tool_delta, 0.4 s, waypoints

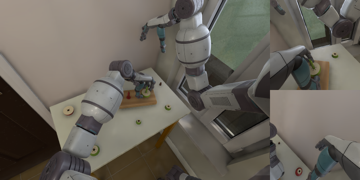R 123 445 653, 0 100 0, -72 0 69, 119, tips 21 -14 152, 30 130 154, 6 130 155. L 107 671 489, 19 96 -20, -73 0 -68, 35, tips 22 -20 141, 23 -96 142, 9 -56 80. Camera 723, 5 79 61, 100 -6 0

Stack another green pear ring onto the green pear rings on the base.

R500500500 L501500497500500500501t500500500i500499500m500502512
